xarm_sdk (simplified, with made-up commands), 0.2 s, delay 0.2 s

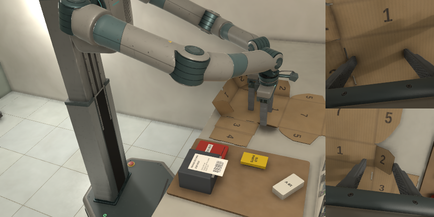R 702 -75 68, 3 11 -99, -22 -97 -12, 71. L 653 120 15, 0 0 -100, -21 -98 0, 127. Base. Camera 678 -1174 843, -29 78 -55, 96 28 -10
right.set_servo_cartesian([702.3, -74.6, 67.9, -173.2, 0.0, -12.5])
right.set_gripper_position(471)
left.set_servo_cartesian([653.3, 119.7, 14.8, -180.0, -0.2, -12.3])
left.set_gripper_position(845)
base.move(0.0, 0.0, 0.0)

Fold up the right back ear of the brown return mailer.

right.set_servo_cartesian([718.3, -0.4, 92.5, -164.1, 0.0, -12.6])
right.set_gripper_position(464)
left.set_servo_cartesian([652.7, 119.2, 3.8, -179.9, -0.3, -12.3])
left.set_gripper_position(850)
base.move(0.0, -0.1, 0.0)
